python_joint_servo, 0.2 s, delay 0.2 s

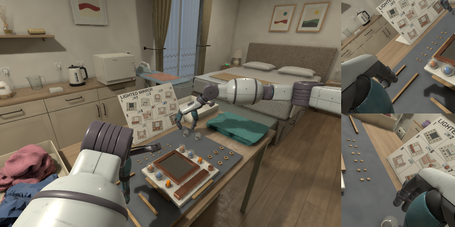R joints 97 51 -80 86 86 -48 -10, 836 -241 86, 1 1 -100, 74 67 2, 50, tips 22 23 153, 33 94 155, 9 93 154. L joints 61 61 -32 123 58 -77 27, 648 278 172, 0 0 -100, -94 34 0, 119, tips 21 12 152, 30 -128 154, 6 -128 154. Torso joints 477. Base. Camera 259 440 599, 65 -62 -44, -68 -73 2
right.servo_j([1.690, 0.883, -1.404, 1.500, 1.498, -0.842, -0.169])
right.gripper.move(0.050)
right.move_thumb(0.022, 0.023, 0.153)
right.move_index(0.033, 0.094, 0.155)
right.move_middle(0.009, 0.093, 0.154)
left.servo_j([1.063, 1.064, -0.554, 2.150, 1.020, -1.338, 0.466])
left.gripper.move(0.119)
left.move_thumb(0.021, 0.012, 0.152)
left.move_index(0.030, -0.128, 0.154)
left.move_middle(0.006, -0.128, 0.154)
torso.move(0.477)
base.move(0.000, 0.000, 0.000)

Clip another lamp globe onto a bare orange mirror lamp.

right.servo_j([1.651, 0.874, -1.404, 1.482, 1.481, -0.806, -0.182])
right.gripper.move(0.038)
right.move_thumb(0.021, 0.030, 0.153)
right.move_index(0.033, 0.086, 0.155)
right.move_middle(0.009, 0.087, 0.154)
left.move_thumb(0.022, 0.012, 0.152)
